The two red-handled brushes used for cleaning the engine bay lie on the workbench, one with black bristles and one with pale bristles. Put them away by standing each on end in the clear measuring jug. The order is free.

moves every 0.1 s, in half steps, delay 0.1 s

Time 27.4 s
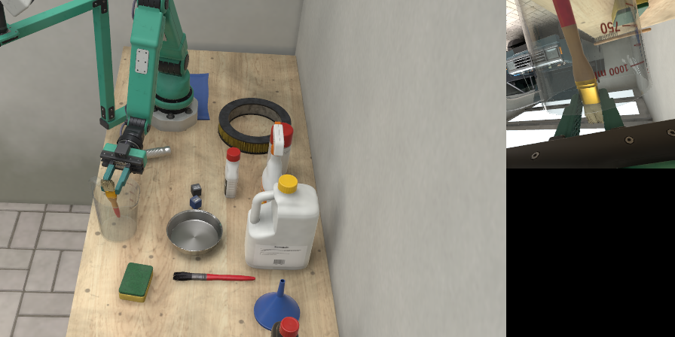C543 R433806552478517404598500478026

R500502500500500500511
hold
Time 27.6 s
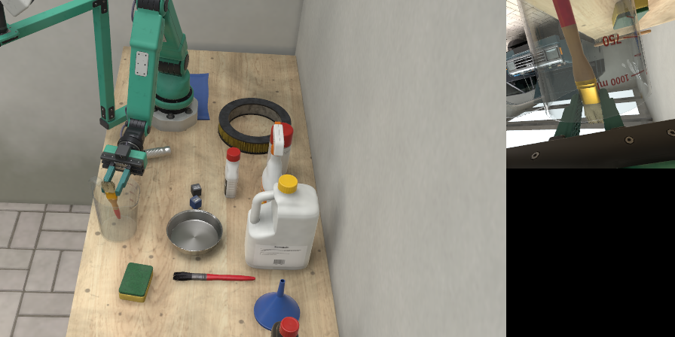C543 R433807552478517404598500478040

hold
hold
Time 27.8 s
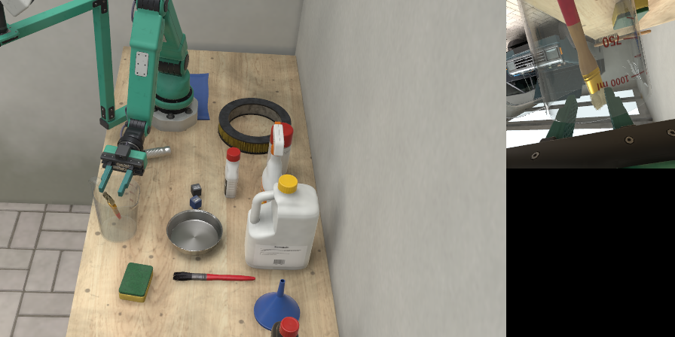C543 R433807552478518404598500478037

hold
hold
